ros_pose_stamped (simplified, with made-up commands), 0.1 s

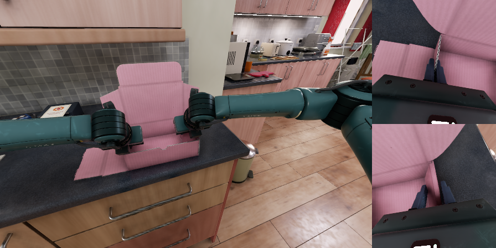R 540 -106 42, 65 2 -76, 9 -100 4, 34. L 521 106 28, 64 7 -76, 8 -100 -2, 3. Base. Camera 115 -17 355, 82 -16 -55, -19 -98 0
right_pose: {position: {x: 0.5403, y: -0.1061, z: 0.0420}, orientation: {x: 0.936, y: 0.048, z: 0.348, w: 0.005}}
right_gripper: {position: 0.0341}
left_pose: {position: {x: 0.5207, y: 0.1056, z: 0.0282}, orientation: {x: -0.939, y: -0.033, z: -0.343, w: 0.025}}
left_gripper: {position: 0.0027}
base: {forward: 0.0000, left: 0.0000, turn_left: 0.000}

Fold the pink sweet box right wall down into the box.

right_pose: {position: {x: 0.5420, y: -0.1114, z: 0.0370}, orientation: {x: 0.934, y: 0.065, z: 0.346, w: 0.065}}
right_gripper: {position: 0.0261}
left_pose: {position: {x: 0.5209, y: 0.1055, z: 0.0215}, orientation: {x: -0.940, y: -0.027, z: -0.339, w: 0.032}}
left_gripper: {position: 0.0005}
base: {forward: -0.0002, left: -0.0001, turn_left: 0.000}
